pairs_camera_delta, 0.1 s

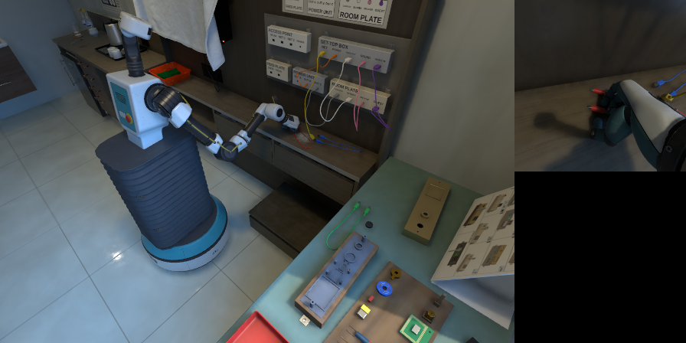R 184 -243 1573, -1 40 92, 99 -12 7, 14, tips 17 26 107, 18 67 107, 6 43 75, -10 40 67, -22 39 60. Base. Camera 1643, -7 -73 -68

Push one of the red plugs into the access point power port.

position x=+0 y=+1 z=+2 rotation rx=+0.0 ry=-0.1 rz=+0.1 grip=+1 thumb thumb_x=+0 thumb_y=+0 thumb_z=+0 index index_x=+0 index_y=+0 index_z=+0 middle middle_x=+0 middle_y=+0 middle_z=+0 ring ring_x=+0 ring_y=+0 ring_z=+0 little little_x=+0 little_y=+0 little_z=+0 | base forward=+0 left=+0 turn_left=+0.0
